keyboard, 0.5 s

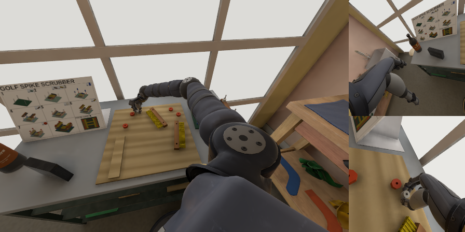R -263 578 640, 0 100 0, -82 0 57, 19, tips 15 30 125, 24 64 125, 6 64 125, -10 40 66, -21 39 60. L -463 142 -108, 0 100 0, 79 0 -61, 96, tips 15 12 123, 21 -106 124, 4 -106 125, -13 -107 122, -28 -104 102. Base. Head -52 44. Camera 604, 0 70 71, 100 0 0

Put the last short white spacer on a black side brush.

R> x18 thumb 1 9 -3 index -1 -4 -1 middle 0 -4 -2 ring 0 0 -1 little 0 0 -2
